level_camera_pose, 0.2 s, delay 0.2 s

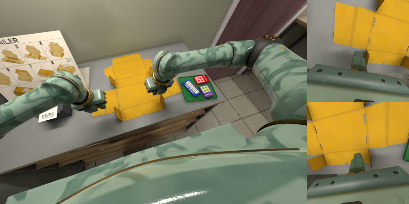R 7 451 295, -18 97 14, 92 11 38, 0. L -236 451 218, 6 98 20, 96 -12 27, 0. Base. Camera 546, 0 88 47, 100 0 0
R502613324482597514592511538000 L441613304506598520596488527000 B500500500

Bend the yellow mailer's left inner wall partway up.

R491615331489599507578505562000 L422615309504599511597493525000
